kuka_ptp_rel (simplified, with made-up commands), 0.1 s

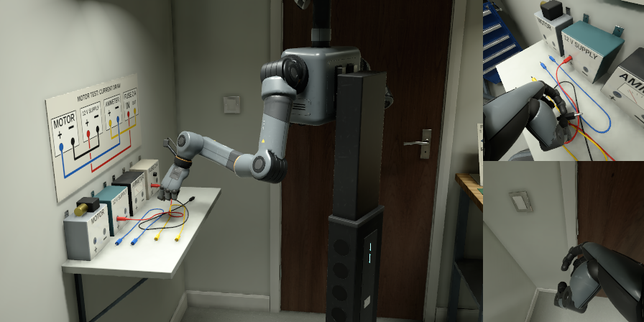R joints -15 62 -28 133 -6 -69 143, 471 -297 1113, 55 33 -76, 37 -92 -14, 11, tips 18 27 108, 26 65 109, 6 44 75, -13 40 67. L joints -15 25 -8 115 2 -88 127, 440 378 1003, 42 -27 -86, 23 -89 40, 1, tips 17 -33 108, 25 -55 110, 6 -45 64, -14 -43 57. Torso joints 899. Base. Camera -852 1542 1611, 61 -75 -27, -78 -63 -1

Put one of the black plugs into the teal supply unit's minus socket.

R: GRIP(11.2)
L: PTP_REL {A1 0.92, A2 -0.85, A3 1.76, A4 -1.19, A5 0.71, A6 -1.44, A7 1.44}
L: GRIP(0.0)
